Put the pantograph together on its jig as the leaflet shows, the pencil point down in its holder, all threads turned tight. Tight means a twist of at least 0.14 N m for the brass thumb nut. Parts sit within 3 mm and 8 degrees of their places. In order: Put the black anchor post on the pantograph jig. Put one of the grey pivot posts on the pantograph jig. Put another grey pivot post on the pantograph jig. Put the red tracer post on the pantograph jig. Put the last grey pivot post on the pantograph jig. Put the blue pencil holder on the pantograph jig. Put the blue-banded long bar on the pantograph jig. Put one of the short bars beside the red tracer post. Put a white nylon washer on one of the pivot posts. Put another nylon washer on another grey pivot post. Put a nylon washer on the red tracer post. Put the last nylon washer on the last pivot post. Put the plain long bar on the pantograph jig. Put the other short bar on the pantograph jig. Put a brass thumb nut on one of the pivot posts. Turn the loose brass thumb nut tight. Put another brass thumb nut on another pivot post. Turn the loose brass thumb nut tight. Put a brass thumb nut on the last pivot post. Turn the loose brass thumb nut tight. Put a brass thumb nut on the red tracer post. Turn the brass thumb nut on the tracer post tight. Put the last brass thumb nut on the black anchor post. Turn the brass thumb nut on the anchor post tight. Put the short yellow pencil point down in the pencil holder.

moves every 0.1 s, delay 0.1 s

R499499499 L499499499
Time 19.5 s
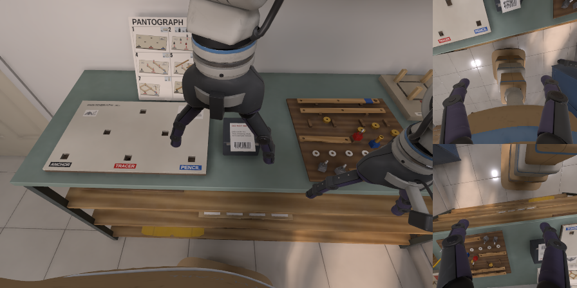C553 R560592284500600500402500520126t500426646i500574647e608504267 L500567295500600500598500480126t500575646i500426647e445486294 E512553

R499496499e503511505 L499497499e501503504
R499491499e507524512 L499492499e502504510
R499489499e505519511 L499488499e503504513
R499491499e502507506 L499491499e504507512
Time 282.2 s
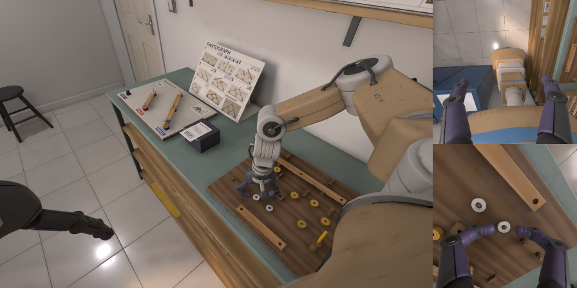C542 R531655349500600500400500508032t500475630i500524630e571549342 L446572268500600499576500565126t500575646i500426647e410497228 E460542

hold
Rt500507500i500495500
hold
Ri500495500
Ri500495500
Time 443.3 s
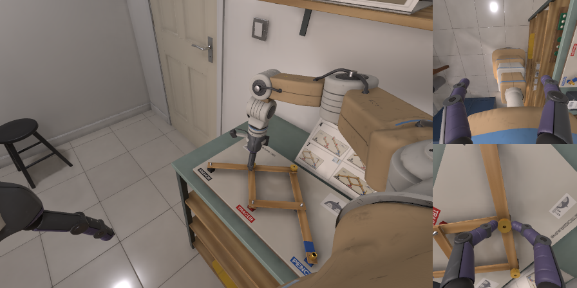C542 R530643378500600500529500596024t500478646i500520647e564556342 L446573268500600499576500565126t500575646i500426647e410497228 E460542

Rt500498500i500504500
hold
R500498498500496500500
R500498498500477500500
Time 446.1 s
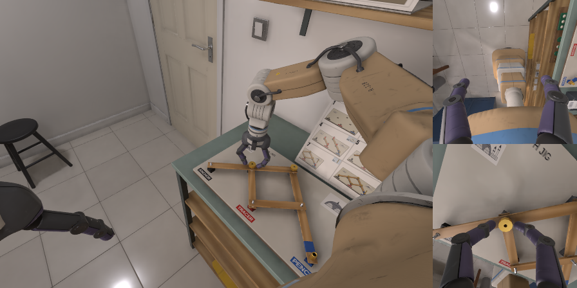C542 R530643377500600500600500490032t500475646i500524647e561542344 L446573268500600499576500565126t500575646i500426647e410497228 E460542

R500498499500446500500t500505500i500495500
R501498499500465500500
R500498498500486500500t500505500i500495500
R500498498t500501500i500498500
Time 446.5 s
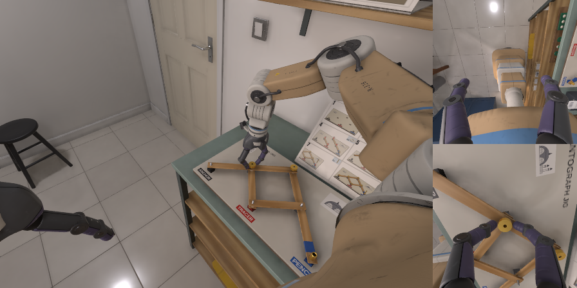C542 R530643377500600500587500550024t500480646i500521647e561541344 L446573268500600499576500565126t500575646i500426647e410497228 E460542

Rt500504499i500493498
Rt500507498i500489497
R500498498500504500500i500490497
R500498498501524500500t500507498
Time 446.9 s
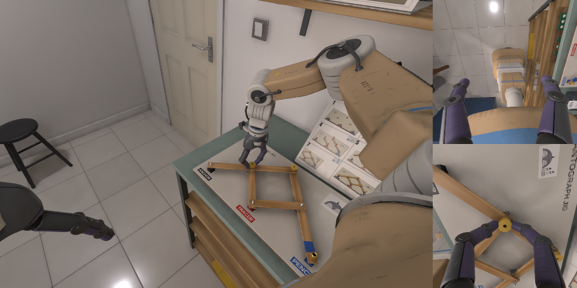C542 R530643377500600500586500550020t500482646i500518646e561541344 L446573268500600499576500565126t500575646i500426647e410497228 E460542

R500498498501546500500i500491497
R500498498500558500500
R500498498500560500500
R500498498500560500500
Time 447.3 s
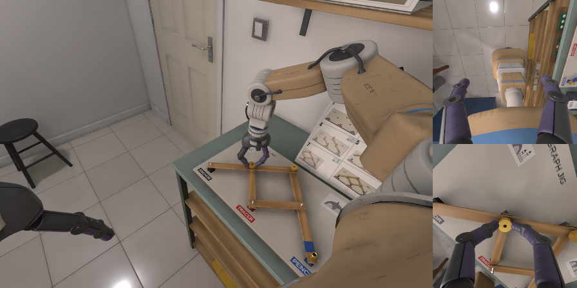C542 R530643377500600500599500487019t500482646i500518646e562545344 L446573268500600499576500565126t500575646i500426647e410497228 E460542

R500498498500559500500
R500498498500559500500
R500498498500559500500
R500499498500560500500
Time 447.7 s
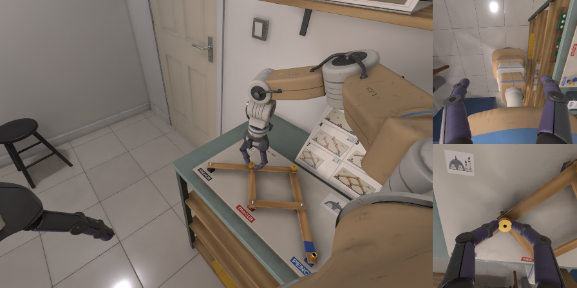C542 R530643377500600500555500416019t500482646i500518646e564548343 L446573268500600499576500565126t500575646i500426647e410497228 E460542

R500499498500560500500
R499498498500560500500
R499498498500561500500
R500498498500560500500
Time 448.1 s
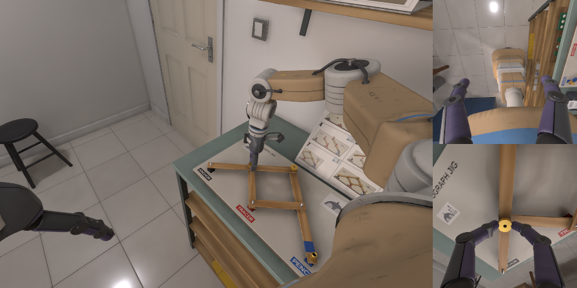C542 R530643377500600500472500404019t500482646i500518646e565551343 L446573268500600499576500565126t500575646i500426647e410497228 E460542

R500499498500560500500e496505501
R500499498500560500500
R499498498500561500500
R500498498500560500500
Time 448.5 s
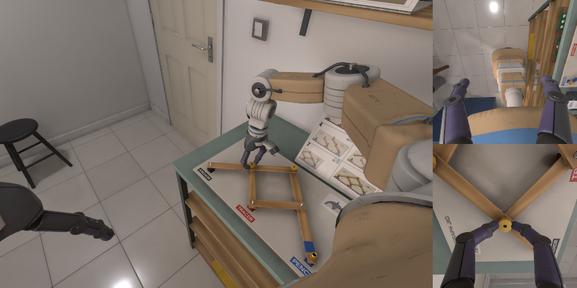C542 R530643377500600500409500459019t500482646i500518646e565553342 L446573268500600499576500565126t500575646i500426647e410497228 E460542

R500499499500560500500
R500499499500561500500e495502501
R499498498500561500500
R499498498500560500500e496498501
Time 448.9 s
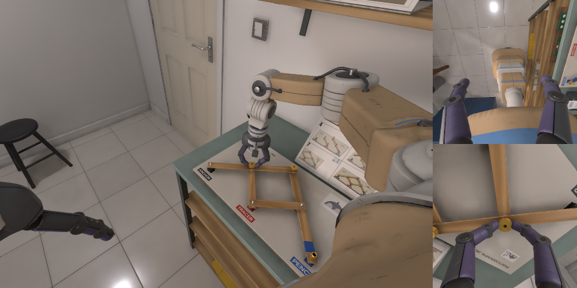C542 R530643377500600500410500543019t500482646i500518646e564555342 L446573268500600499576500565126t500575646i500426647e410497228 E460542

R500499498500560500500
R500498499501560500500e498498501
R500498498501560500500
R500498498501560500500
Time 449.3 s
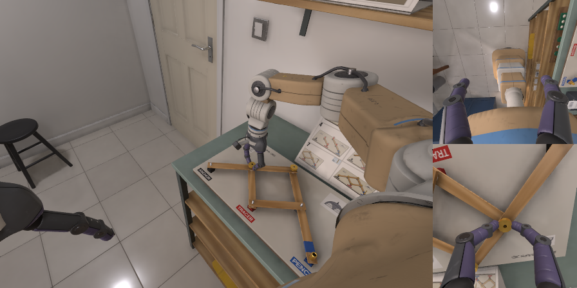C542 R530643377500600500474500597019t500482646i500518646e564554342 L446573268500600499576500565126t500575646i500426647e410497228 E460542

R501499498500557500500
R500498499500535501500
R500498498500514500500
R500498498500503500500
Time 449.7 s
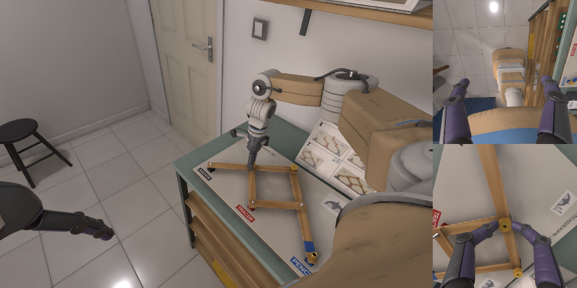C542 R530643377500600500537500593019t500482646i500518646e565556342 L446573268500600499576500565126t500575646i500426647e410497228 E460542

hold
Rt500505498i500493498
Rt500502499i500498499
Rt500499500i500501500
Rt500497500i500503500
Rt500495500i500505500
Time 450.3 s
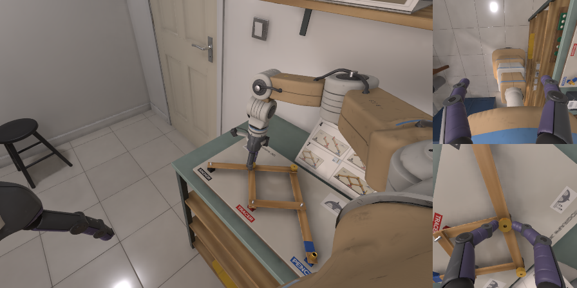C542 R530643377500600500538500592022t500481646i500520647e565556342 L446573268500600499576500565126t500575646i500426647e410497228 E460542

Rt500494500i500505500
Rt500496500
hold
R500499498501496500500
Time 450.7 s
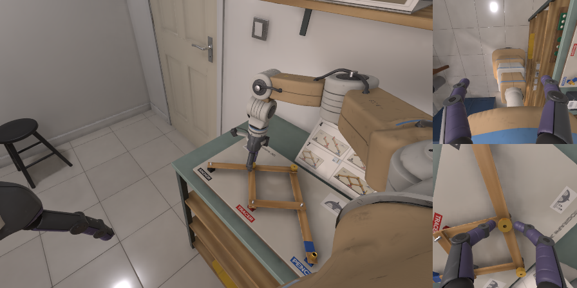C542 R530643377500600500538500592033t500475646i500524647e565556342 L446573268500600499576500565126t500575646i500426647e410497228 E460542

R500499498501475500500
R500498498500453500500
R500497498500442500500e497491502
R500498499500440500500
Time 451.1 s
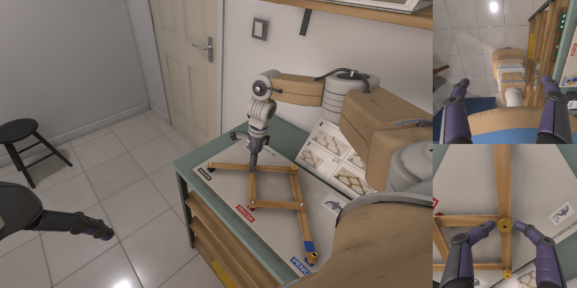C542 R530643377500600500494500600033t500475646i500525647e565554342 L446573268500600499576500565126t500575646i500426647e410497228 E460542

R500498498500439500500
R500498498500440500500
R500498498500439500500
R500498498500440500500
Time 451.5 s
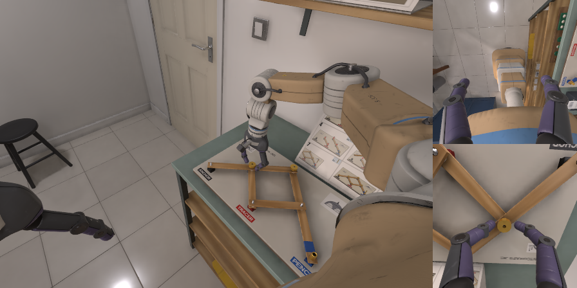C542 R530643377500600500419500559033t500475646i500525647e564552343 L446573268500600499576500565126t500575646i500426647e410497228 E460542

R500498498501440500500
R499498498501439500500e496491502
R500498498500438500500
R500497498500440500500
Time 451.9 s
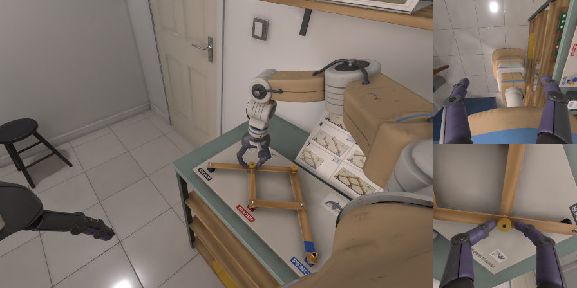C542 R530643377500600500403500476033t500475646i500525647e564548343 L446573268500600499576500565126t500575646i500426647e410497228 E460542

R500498498500439500500
R500498498501440499500
R500498499501439500500
R500498498500440500500
